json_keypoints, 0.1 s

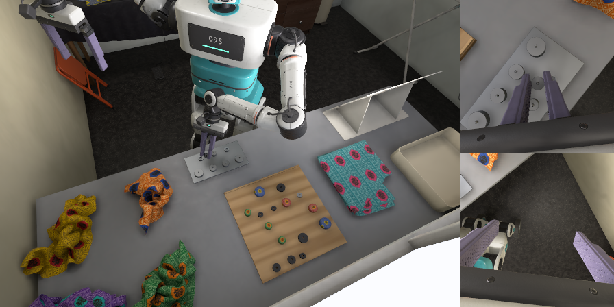R 385 -356 424, 0 0 -100, 0 -100 0, 128. L 374 43 67, 41 0 -91, -2 -100 0, 22. Base. Camera 858 283 954, -50 -14 -85, -34 94 5
{"right": {"points": [384.7, -356.1, 544.1, 384.7, -282.2, 424.1, 384.6, -430.2, 424.2]}, "left": {"points": [325.1, 43.8, 176.3, 373.3, 22.6, 66.5, 374.1, 64.3, 66.6]}, "base": [0.0, 0.0, 0.000]}

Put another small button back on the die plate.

{"right": {"points": [385.0, -355.9, 544.2, 385.0, -281.9, 424.2, 384.9, -429.9, 424.2]}, "left": {"points": [311.8, 21.7, 170.8, 359.8, 3.9, 61.0, 360.5, 37.7, 61.0]}}
